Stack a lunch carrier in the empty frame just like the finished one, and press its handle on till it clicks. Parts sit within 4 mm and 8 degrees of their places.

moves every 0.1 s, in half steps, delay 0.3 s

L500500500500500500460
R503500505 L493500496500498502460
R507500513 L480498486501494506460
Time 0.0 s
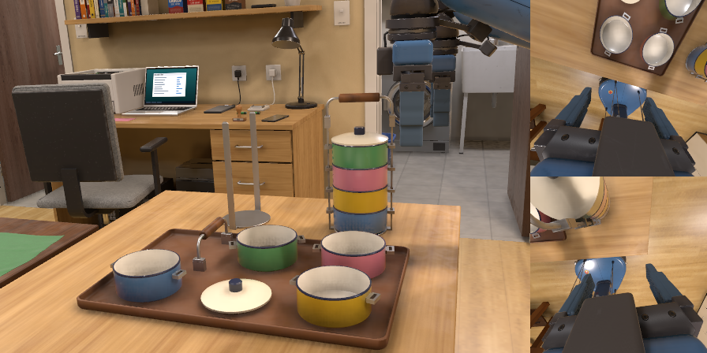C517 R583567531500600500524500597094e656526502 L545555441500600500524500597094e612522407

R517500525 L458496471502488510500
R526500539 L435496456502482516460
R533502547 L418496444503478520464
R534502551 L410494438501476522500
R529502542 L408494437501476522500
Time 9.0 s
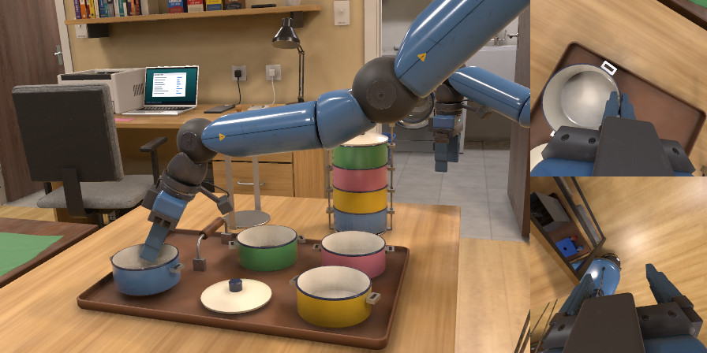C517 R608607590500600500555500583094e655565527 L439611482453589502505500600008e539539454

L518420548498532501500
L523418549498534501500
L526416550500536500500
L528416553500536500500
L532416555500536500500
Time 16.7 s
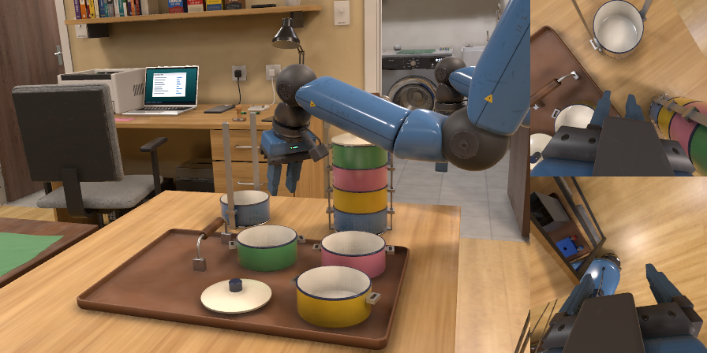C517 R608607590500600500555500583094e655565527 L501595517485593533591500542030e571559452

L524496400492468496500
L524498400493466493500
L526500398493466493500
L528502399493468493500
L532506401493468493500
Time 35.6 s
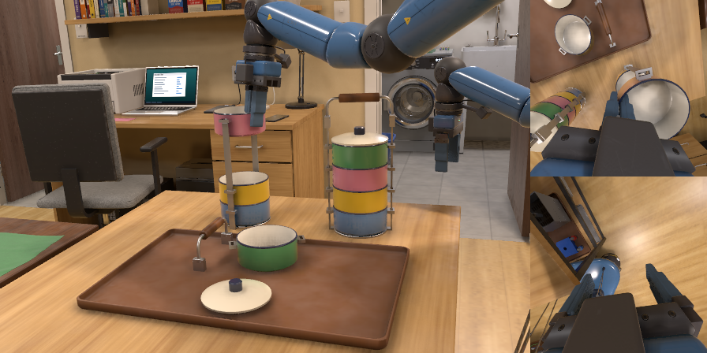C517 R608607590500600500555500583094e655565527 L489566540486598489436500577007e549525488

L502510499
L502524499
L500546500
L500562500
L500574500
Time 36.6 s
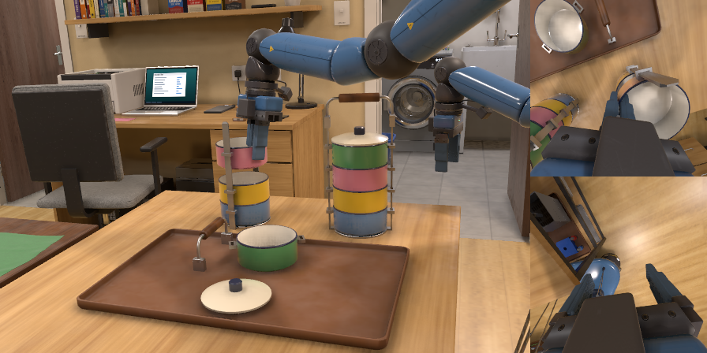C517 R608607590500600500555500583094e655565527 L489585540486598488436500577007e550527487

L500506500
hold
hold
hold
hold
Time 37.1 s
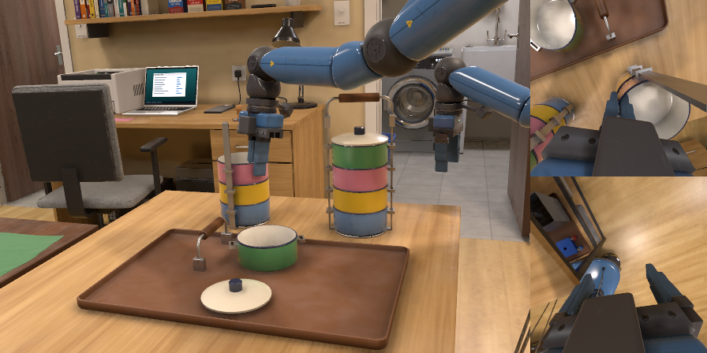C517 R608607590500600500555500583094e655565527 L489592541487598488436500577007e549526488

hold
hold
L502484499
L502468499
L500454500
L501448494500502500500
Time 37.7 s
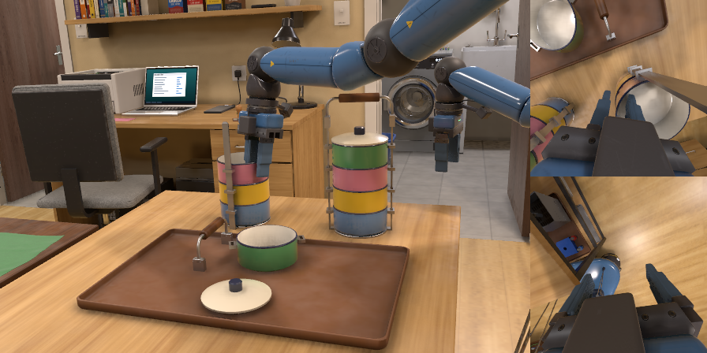C517 R608607590500600500555500583094e655565527 L489592540486598488436500577030e549526488

L500456476500508500500
L501472451500516500500
L502488424502526499500
L502504402501532497500
L501518393499536498500
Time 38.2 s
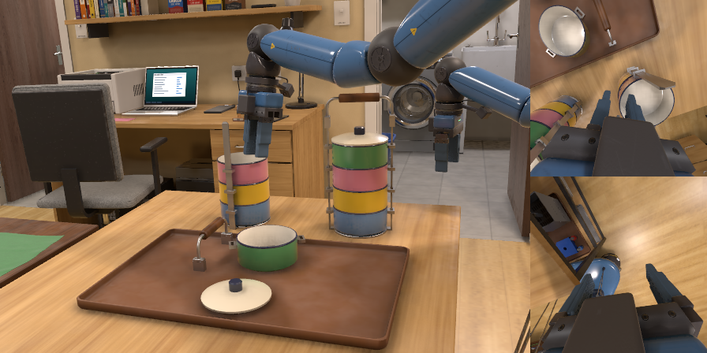C517 R608607590500600500555500583094e655565527 L489580537486598490440500580030e550530485

L502528395499536498500
L504534398499534498500
L504540401498530501500
L505542400498526501500
L508542401498522501500
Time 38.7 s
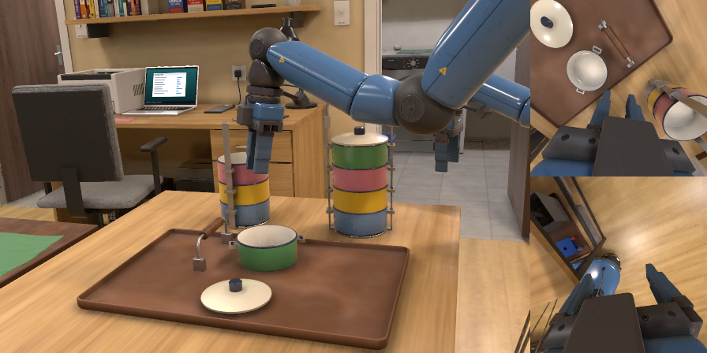C517 R608607590500600500555500583094e655565527 L489584510485599495467500595030e557547467

L511540408498516501500
L512538417500512500500
L508534444
L505528472498502501500
L502516492
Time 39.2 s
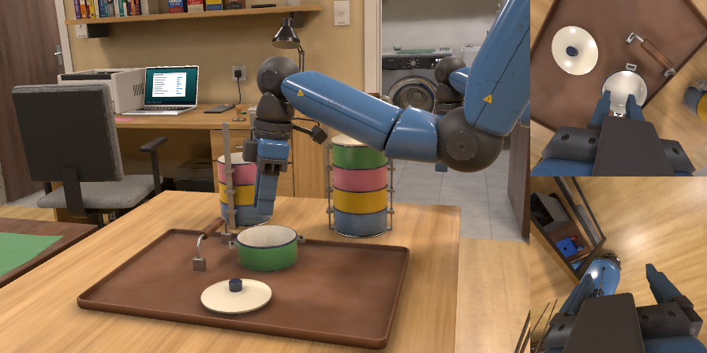C517 R608607590500600500555500583094e655565527 L492595484483599498488500599030e568558449

L500506500
hold
hold
L500508500500502500500
L500518500
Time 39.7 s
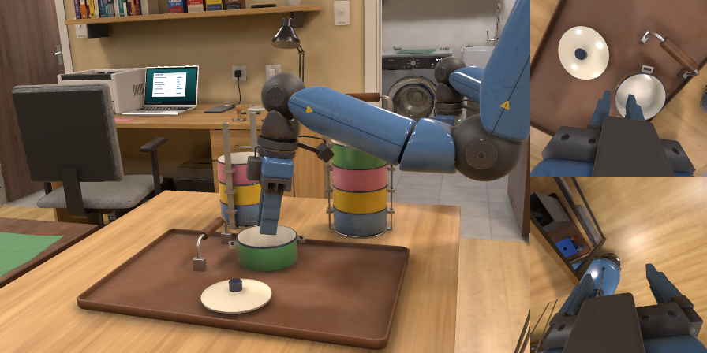C517 R608607590500600500555500583094e655565527 L492600478482598498490500600030e572561445

L499536498
L499550498
L500550500
L500540500500500500470
L500528500
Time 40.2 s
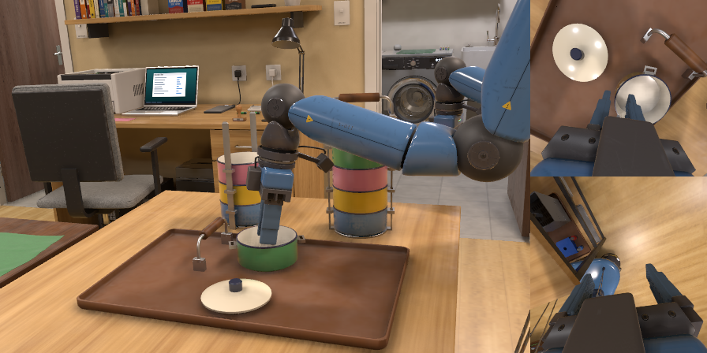C517 R608607590500600500555500583094e655565527 L492605478482598498491500600030e573561444

L500520500
L500510500
hold
hold
hold
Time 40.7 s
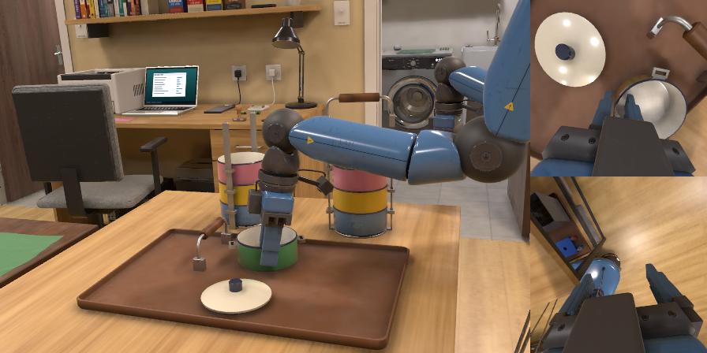C517 R608607590500600500555500583094e655565527 L492615478483598498491500600019e574561444

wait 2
L500486500
L501468502
L499442503
L496420505502498499500
L489410509502494499500
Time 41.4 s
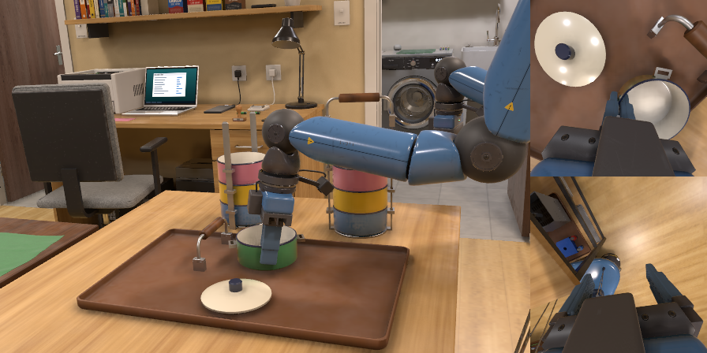C517 R608607590500600500555500583094e655565527 L492615478483598498491501600007e574561444

L480410516500490500500
L463412527500486500500
L450418536500480500500
L439426541500476500500
L434434545500476500500
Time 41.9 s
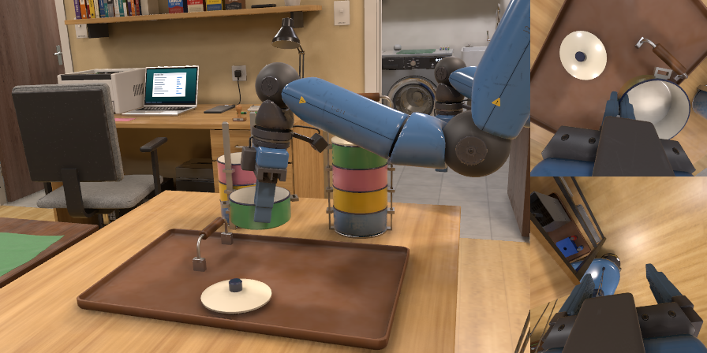C517 R608607590500600500555500583094e655565527 L490594480483598498487500599007e568559447

L430440547501476502500
L430444550501474502500
L430446554499470503500
L433448562501470504500
L442448568501468504500
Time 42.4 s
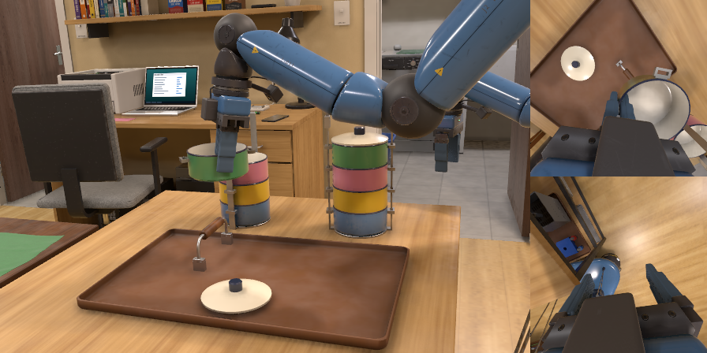C517 R608607590500600500555500583094e655565527 L473575492484598493466501594007e548544460

L454450572499466503500
L477454573501466502500
L497458574502468503500
L521464575501470502500
L544468576501470502500
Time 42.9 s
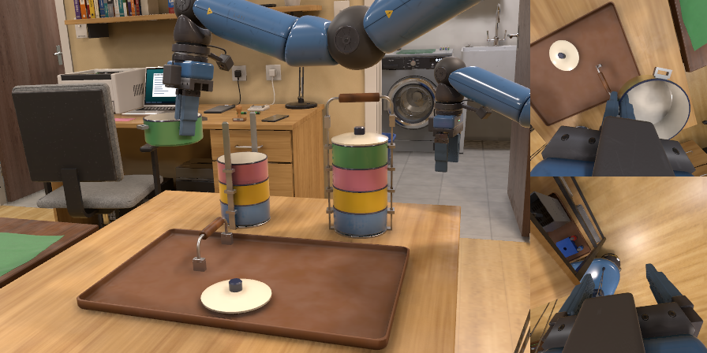C517 R608607590500600500555500583094e655565527 L456561509485598487439501579007e531517475

L565476575501474502500
L579484567502478499500
L587492557502480499500
L591496550502482499500
L588504542503486498500
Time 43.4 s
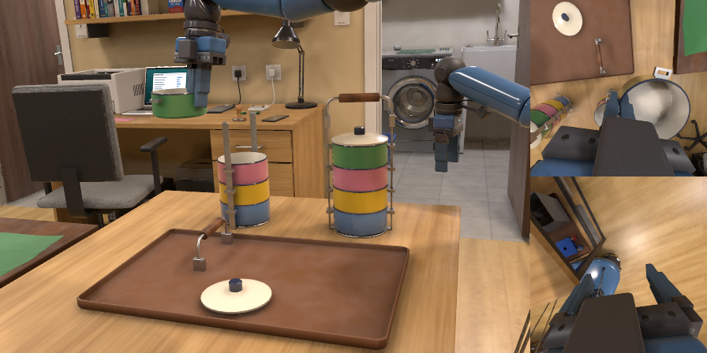C517 R608607590500600500555500583094e655565527 L464552530488598484419500559007e532499488

L582512536503490498500
L562516524502494499500
L538516513500496500500
L515512504
L503504501
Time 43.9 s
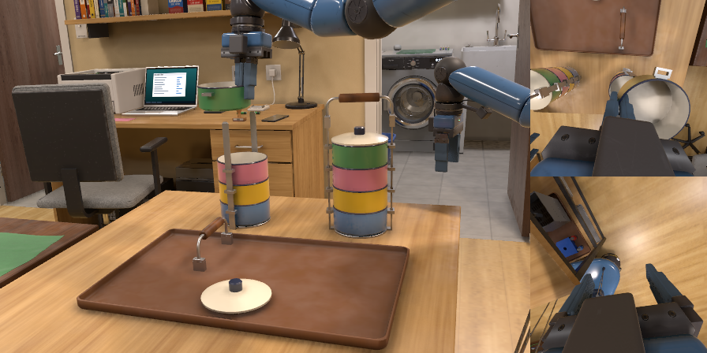C517 R608607590500600500555500583094e655565527 L487552543492598484411500546007e544512494

hold
hold
L501510497
L501524497
L501536497
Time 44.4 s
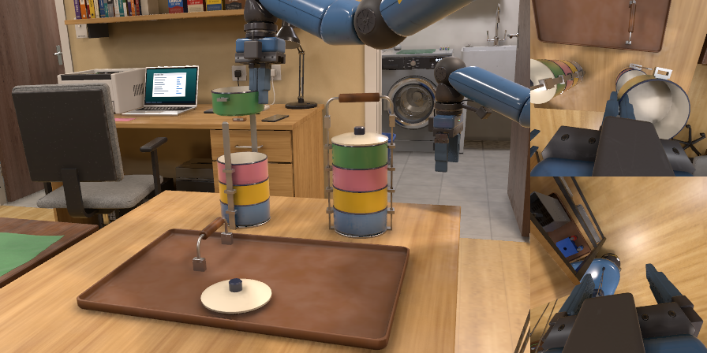C517 R608607590500600500555500583094e655565527 L492555545493598484410500544007e547515494

L501540497
L499534498
L500524500
L500516500
L502512499
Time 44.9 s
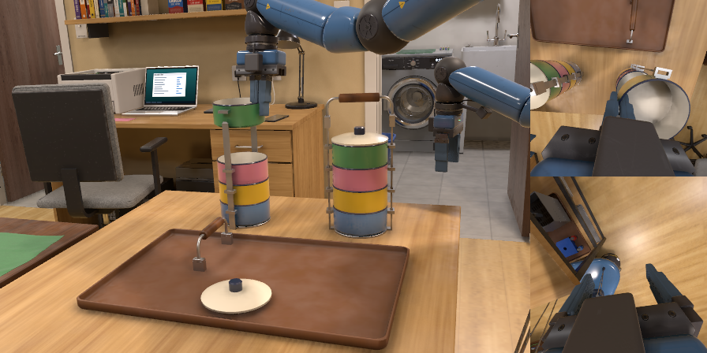C517 R608607590500600500555500583094e655565527 L493562544493598484410500544007e548517493

L502506499
hold
hold
L500508500
L500520500
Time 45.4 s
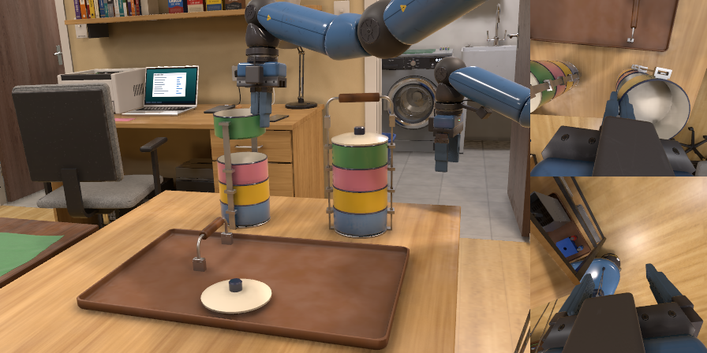C517 R608607590500600500555500583094e655565527 L493567544493598484410500544007e548519493

L500538500
L500548500
L500544500
L500532500
L500520500
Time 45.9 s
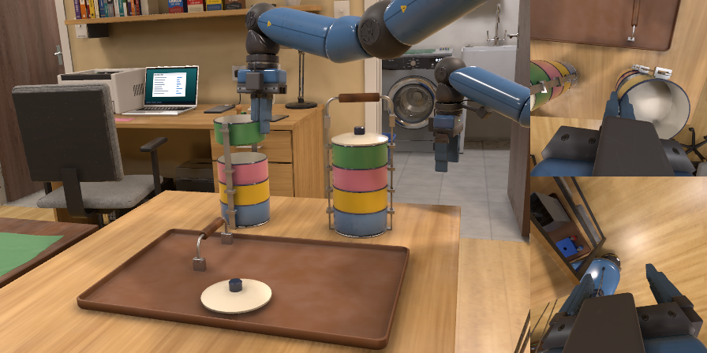C517 R608607590500600500555500583094e655565527 L492571544492598484410500544007e548519493

L500512500500500500523
L500504500
hold
hold
hold
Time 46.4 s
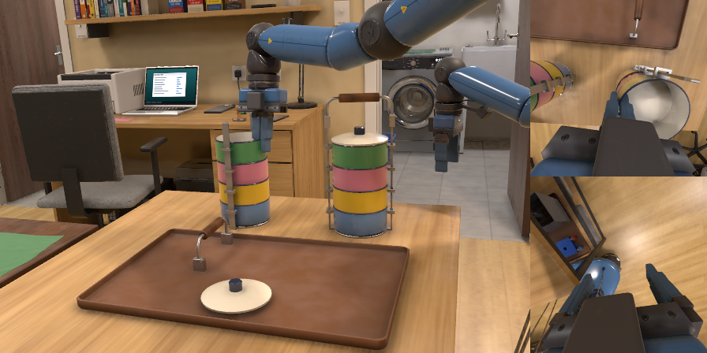C517 R608607590500600500555500583094e655565527 L492581544493598484410501544007e548519492

hold
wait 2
L500486500
L500470500
L500450500
L496434498
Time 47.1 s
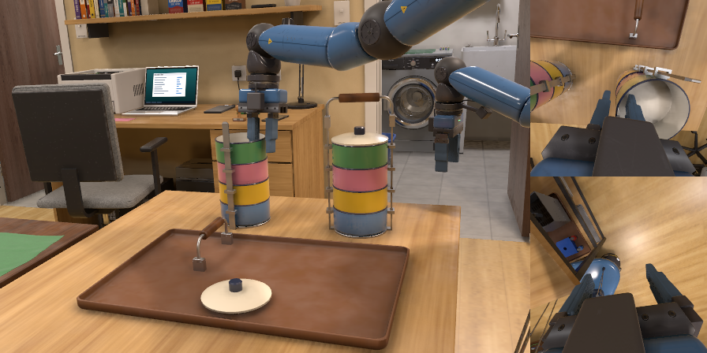C517 R608607590500600500555500583094e655565527 L492581544493598484410500544030e548519492

L483426492500504500500
L467428486498508501516
L451440473496512501500
L442450460496516501500
L442472443497520502500
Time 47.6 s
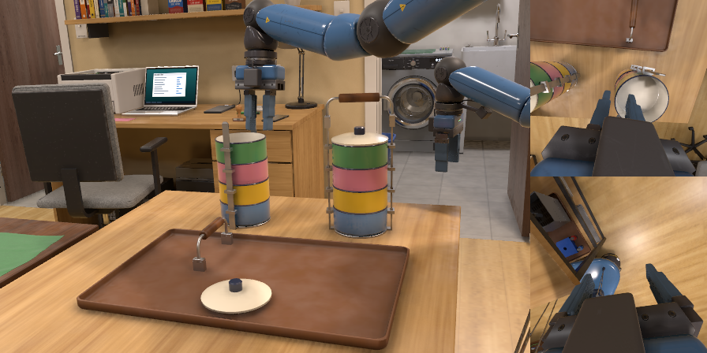C517 R608607590500600500555500583094e655565527 L491566544492598484411500545030e547518492

L448494429497522502500
L460516419497522502500
L472530415498522501500
L485544414498524501500
L494550412498522501500
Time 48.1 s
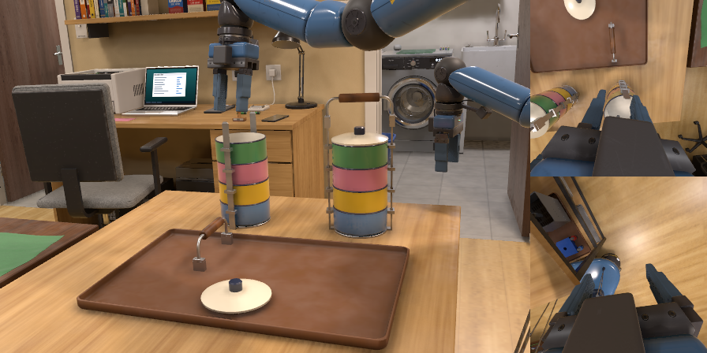C517 R608607590500600500555500583094e655565527 L478556533489598483418501557046e540516487

L500556413500522500500
L504556416500522500500
L509556417500522500500
L512556417500522500500
L512556417500522500500
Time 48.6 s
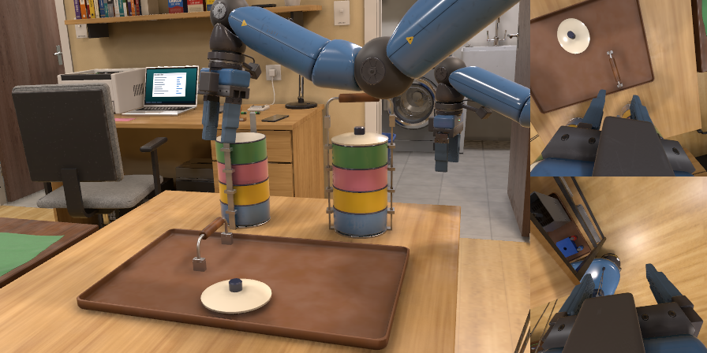C517 R608607590500600500555500583094e655565527 L472568507484598485434500575046e544535471

L515556418499524498500
L515554418499526498500
L515552415500526500500
L512550415502528499500
L511548416500532500500
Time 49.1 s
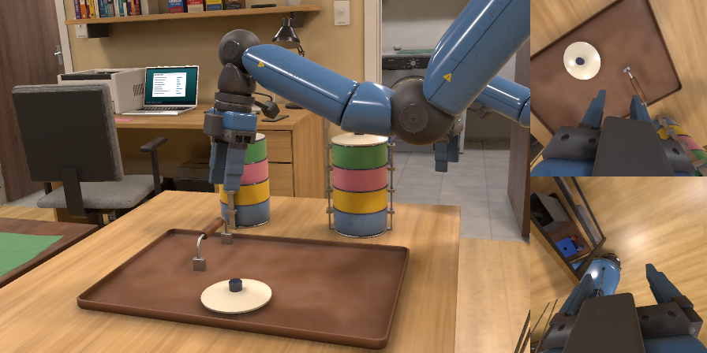C517 R608607590500600500555500583094e655565527 L475582486481598489450500587046e554550455

L507544421500532500500
L505540432500528500500
L502532456500520500500
L500526478497510499500
L497514492498504501500
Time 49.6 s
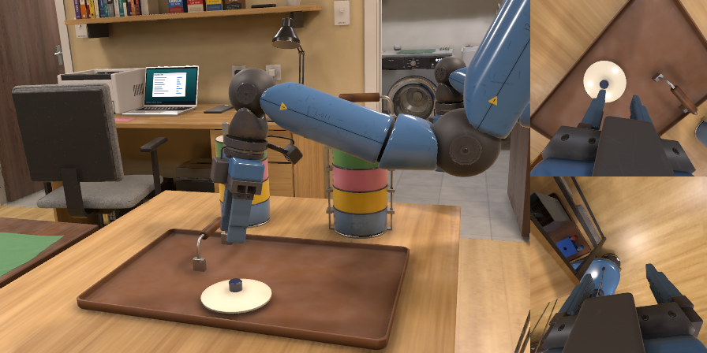C517 R608607590500600500555500583094e655565527 L478598461480598496479500598046e565558442

L499504498
L500500500500500500500
hold
L500500500
L500512500
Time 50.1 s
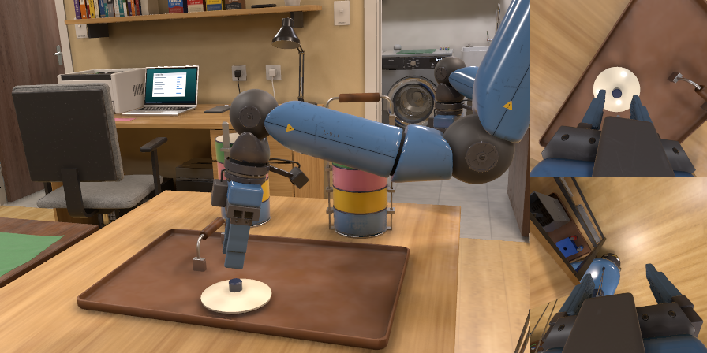C517 R608607590500600500555500583094e655565527 L478603455479598498489500599046e567560439

L500526500
L500542500
L500550500500500500460
L501542502500500500460
L501528502500500500460
L500514500500500500461
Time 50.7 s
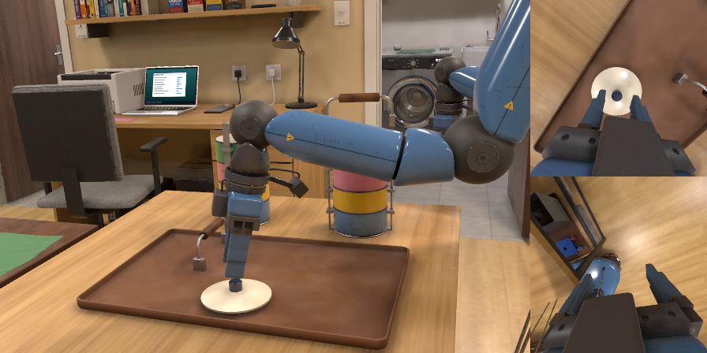C517 R608607590500600500555500583094e655565527 L478609455479598497489500599046e568560439

hold
hold
hold
hold
hold
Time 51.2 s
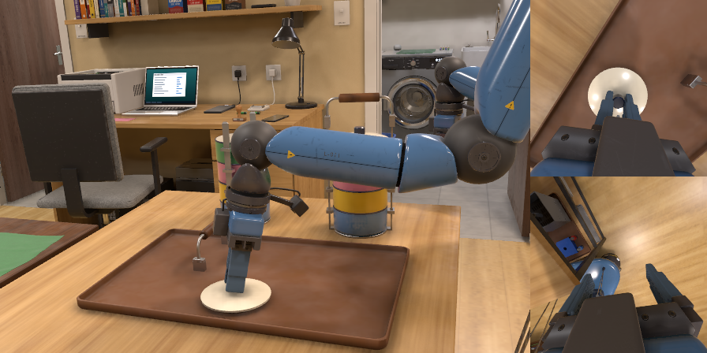C517 R608607590500600500555500583094e655565527 L478615455479598497489500599021e568560439

L502490499
L502474499
L499456503500502500500
L501442509500508500500
L504424524500518500500
L504412538500526500500
L499412552500532500500
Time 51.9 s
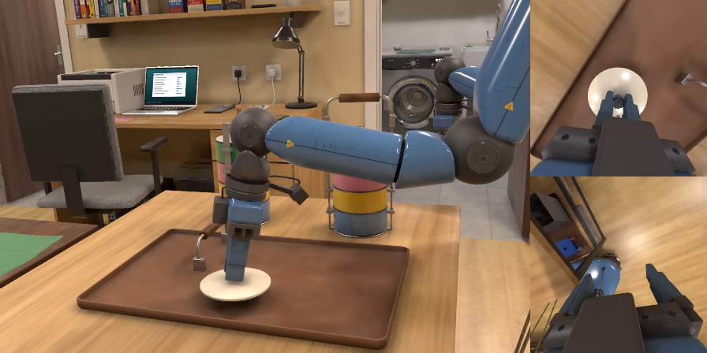C517 R608607590500600500555500583094e655565527 L478609455480598498491500600021e568560439

L491416559500536500500
L484420566500538500500
L482424570500536500500
L481428576500536500500
L479432579500536500500
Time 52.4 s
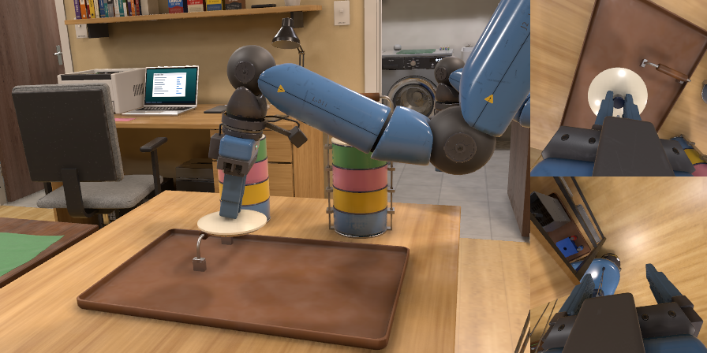C517 R608607590500600500555500583094e655565527 L477586468479598503519501598021e562557443

L479436584501536502500
L481440587503536501500
L484444590502534499500
L488446593500534500500
L494450595501534502500
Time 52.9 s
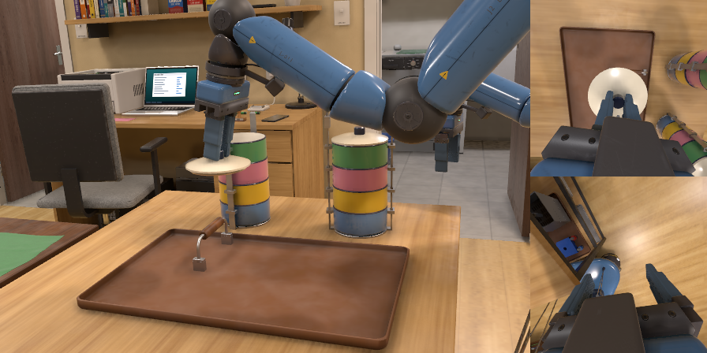C517 R608607590500600500555500583094e655565527 L472567490482598510551501586021e549547453

L499452595501534502500
L503456597501534502500
L509458600501532502500
L518464599500532500500
L525470599500532500500
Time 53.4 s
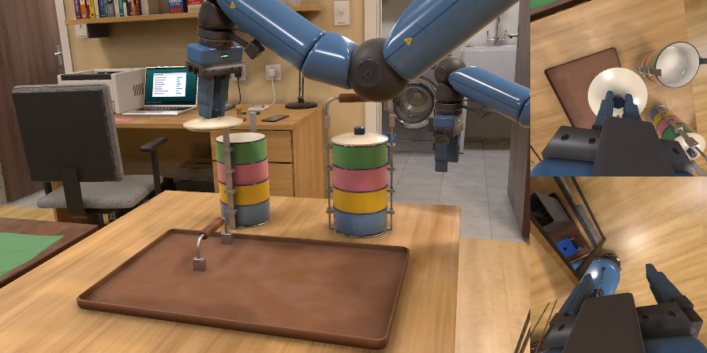C517 R608607590500600500555500583094e655565527 L470553516486598516577501564021e539533467

L530484595500532500500
L536496589500530500500
L532514570500522500500
L525530548500516500500
L514536524
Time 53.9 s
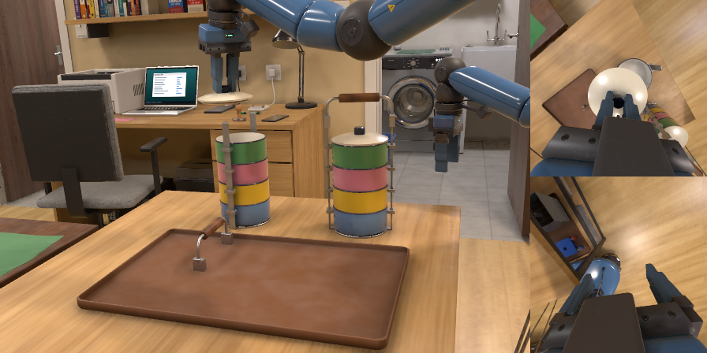C517 R608607590500600500555500583094e655565527 L475547541491598519591501541021e537518482

L506530508502504499500
L503516501
L501504497500500500500
hold
hold
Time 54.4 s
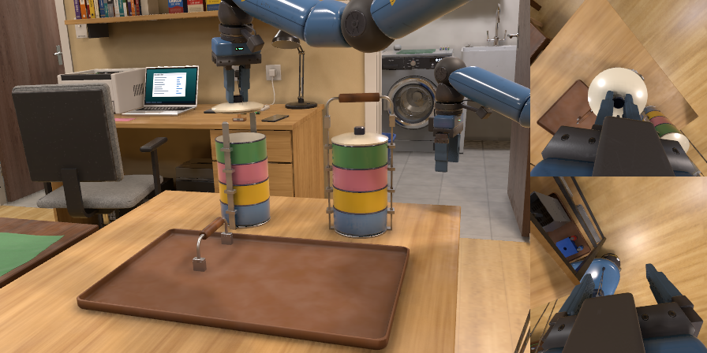C517 R608607590500600500555500583094e655565527 L480554553494598520596500528021e540515488

L502508499
L502522496
L502542496
L501556497
L502552499
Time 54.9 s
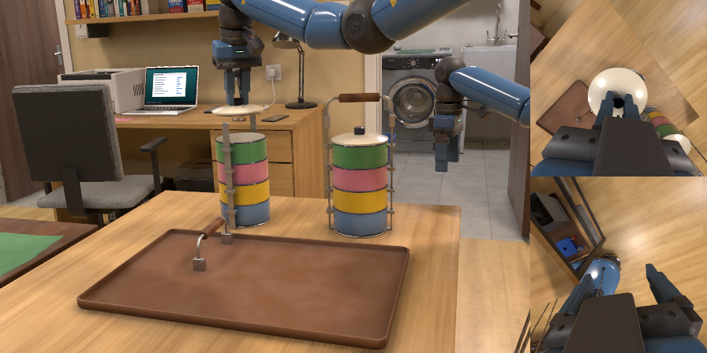C517 R608607590500600500555500583094e655565527 L481556552494598519596500528021e540516487

L500538500
L500524500
L502516499501500502525
L502506499
L502500499500500500500
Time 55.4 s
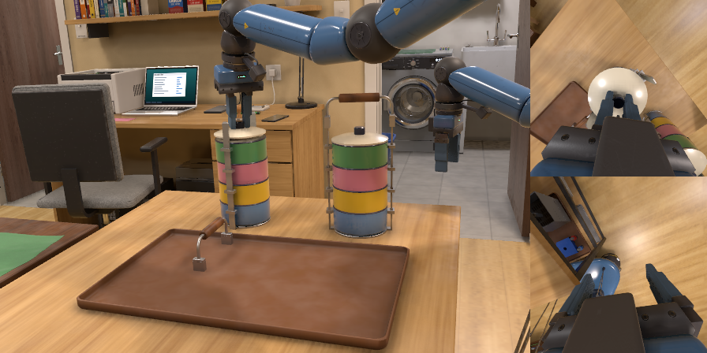C517 R608607590500600500555500583094e655565527 L481568552494598519596500528021e542520486

L500500500
hold
hold
hold
hold
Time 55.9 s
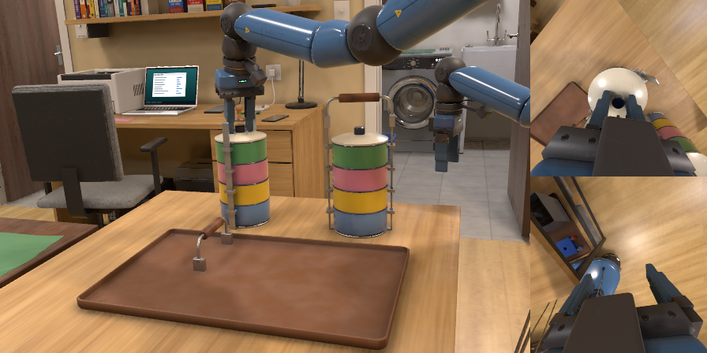C517 R608607590500600500555500583094e655565527 L481570552494598520596500528039e542521485

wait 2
L500484500
L500468500
L498450494
L495440482500504500500
L484444455499514498500
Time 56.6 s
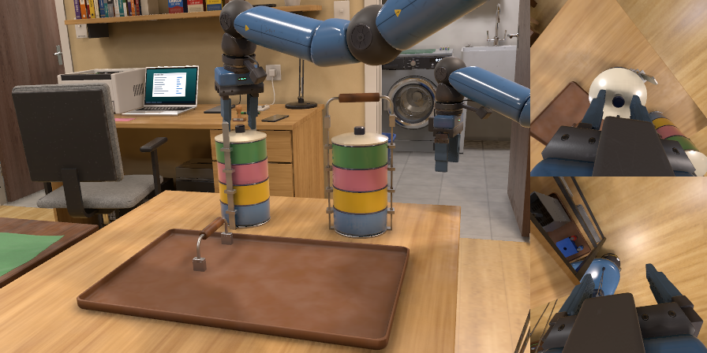C517 R608607590500600500555500583094e655565527 L481567552494598520596501528046e542521486

L475462427497522499500
L470492412497528499500
L470520405499534498500
L472540405497534499500
L477556412497534499500
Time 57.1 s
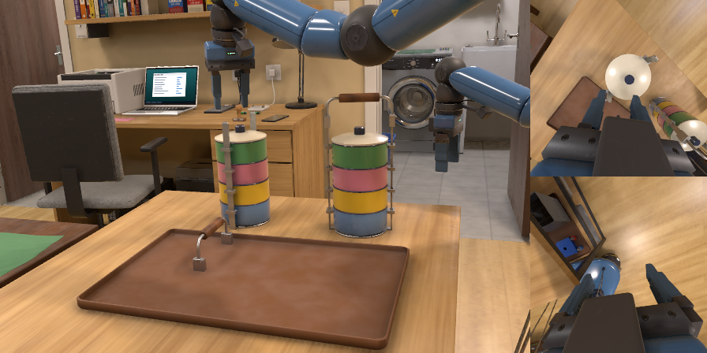C517 R608607590500600500555500583094e655565527 L477555540496598519599501516046e539521482

L481568421497534499500
L481576426498532501500
L485580431498528501500
L487584434498524501500
L489584447498518501500
